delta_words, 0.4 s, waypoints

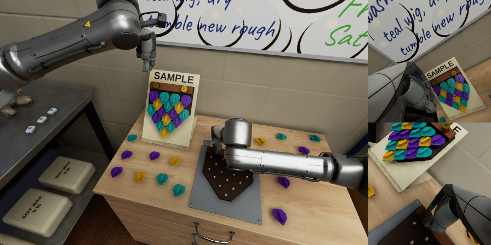R 128 587 459, 0 100 0, -9 0 100, 8, tips 16 34 134, 16 69 135, 7 48 68, -11 46 60. L -105 269 528, 0 100 0, -9 0 -100, 5, tips 17 -35 122, 19 -66 124, 7 -47 80, -11 -44 71. Base. Camera 630, 0 69 72, 100 0 0

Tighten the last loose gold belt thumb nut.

R near 1 tipaway 0 open 4t499495500i500504500r500500500 L right 1 tipaway 0 close 1t500500500i500499500m500500500r500500500 B500500500
